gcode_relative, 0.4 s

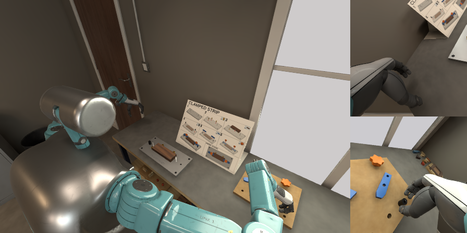R 464 -578 48, 0 0 -100, 15 -99 0, 30, tips 15 24 124, 23 70 125, 6 70 125. L 567 355 150, -1 0 -100, -90 44 1, 69, tips 15 -5 125, 24 -88 126, 7 -88 126. Base. Camera -19 -474 760, 64 52 -56, 58 -81 -7

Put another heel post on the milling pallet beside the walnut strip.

T1 G91 G1 X0.3 Y-0.1 Z-7.7
T2 G91 G1 X0.0 Y0.0 Z0.0 A0.0 B0.0 C0.0 S68.5
